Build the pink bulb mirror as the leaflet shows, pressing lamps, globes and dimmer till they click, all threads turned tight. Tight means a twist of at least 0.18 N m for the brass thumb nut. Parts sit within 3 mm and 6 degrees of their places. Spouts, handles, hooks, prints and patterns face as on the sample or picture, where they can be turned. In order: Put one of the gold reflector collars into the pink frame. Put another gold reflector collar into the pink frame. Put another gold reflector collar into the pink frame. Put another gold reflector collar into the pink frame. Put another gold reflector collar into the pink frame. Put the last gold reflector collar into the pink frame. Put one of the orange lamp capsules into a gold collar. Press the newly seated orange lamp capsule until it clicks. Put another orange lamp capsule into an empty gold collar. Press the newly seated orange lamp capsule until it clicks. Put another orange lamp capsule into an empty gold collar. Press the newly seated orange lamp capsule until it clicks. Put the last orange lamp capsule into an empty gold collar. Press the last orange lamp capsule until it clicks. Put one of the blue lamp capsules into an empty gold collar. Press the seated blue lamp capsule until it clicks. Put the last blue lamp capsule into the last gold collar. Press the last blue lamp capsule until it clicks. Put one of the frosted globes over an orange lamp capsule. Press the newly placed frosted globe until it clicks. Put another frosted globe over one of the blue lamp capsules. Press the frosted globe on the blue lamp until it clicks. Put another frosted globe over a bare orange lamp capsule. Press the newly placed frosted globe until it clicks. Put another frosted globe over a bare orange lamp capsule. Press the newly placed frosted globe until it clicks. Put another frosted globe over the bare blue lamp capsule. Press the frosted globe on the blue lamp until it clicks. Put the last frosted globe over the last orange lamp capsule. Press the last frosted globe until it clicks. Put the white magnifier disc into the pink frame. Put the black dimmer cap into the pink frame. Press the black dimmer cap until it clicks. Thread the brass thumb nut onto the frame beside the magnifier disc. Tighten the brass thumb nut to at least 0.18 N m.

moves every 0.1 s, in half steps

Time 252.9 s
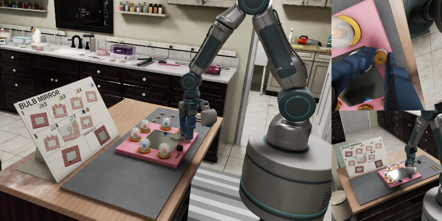C522 R537647523504600493548492413025e581502513

R497500497501568502500
R495500497501596502500
R493500498501610502500
R493500501501610502500
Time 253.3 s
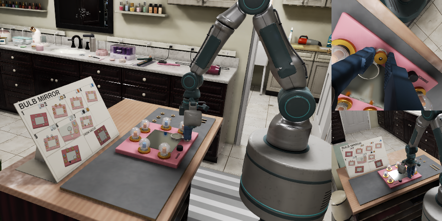C522 R535647523499600492489492401025e581502513

R496500501500584500500
R498500501500556500500
R500500500500542500500
R500500500500538500500
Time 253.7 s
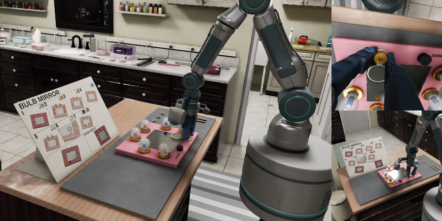C522 R534647524496600493445492417025e581502513

R500500500500538500500
R501500502500542500500
R500500503500568500500
R498500507500592500500
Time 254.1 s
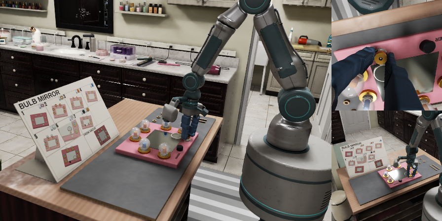C522 R533647524494600495420492441025e582502512

R500500506500582500500
R505500496500476500500
hold
R505500496
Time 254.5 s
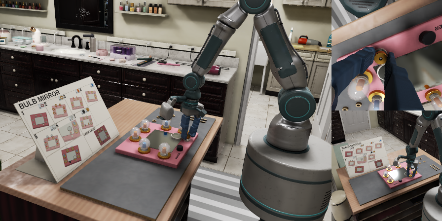C522 R533647525494600496415492448025e582502512

hold
hold
R503500500500510500500
R501500502500522500500
R501500502500530500500
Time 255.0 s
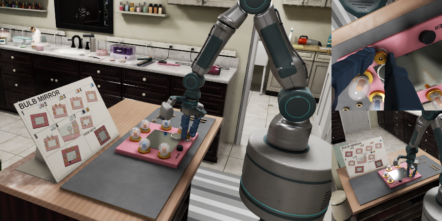C522 R532647525493600496412492453025e582502512

R501500502500530500500
R501500502500520500500
hold
hold
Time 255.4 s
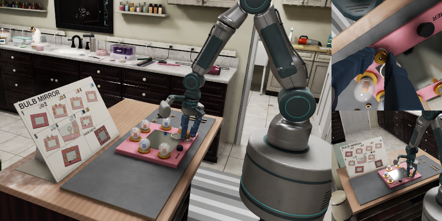C522 R532647525493600497407492465025e582502512

R503500500500504500511
hold
hold
R503500500
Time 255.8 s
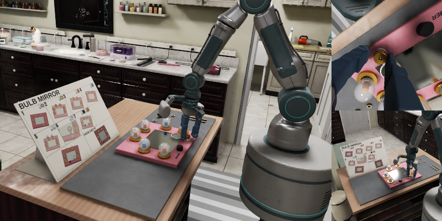C522 R532647525493600497406492466036e582502512

hold
R503500500500500500500
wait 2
R503488500
R502474499
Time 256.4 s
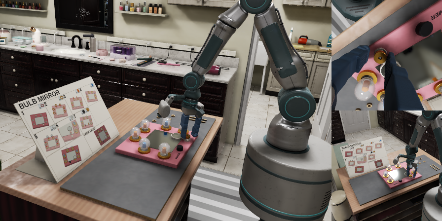C522 R532646525493600497406493466036e582501512

R502450499
R503430497
R507410496
R515400495
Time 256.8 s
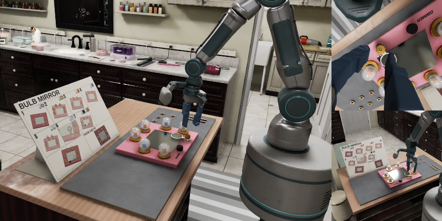C522 R533630525493600498406492466036e594495508

R523398493
R531404490
R529424488
R523446490
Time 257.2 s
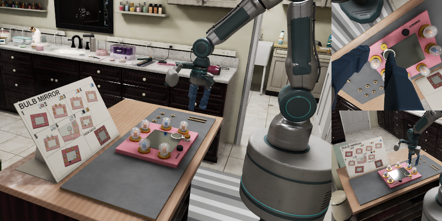C522 R538612523492600498406492466036e612490502

R515474495
hold
hold
hold
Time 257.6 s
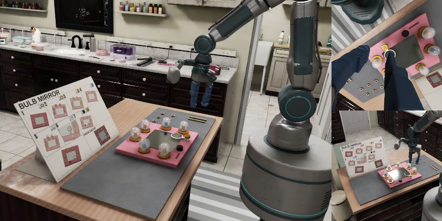C522 R539609522493600497406493466036e615489501

R502500499
hold
hold
hold
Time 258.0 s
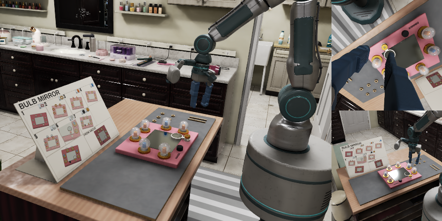C522 R539609522493600497406493466036e615489501

hold
hold
hold
hold
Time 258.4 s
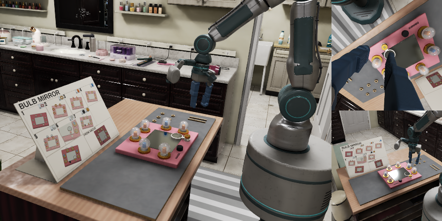C522 R539609522493600497406493466036e615489501

done
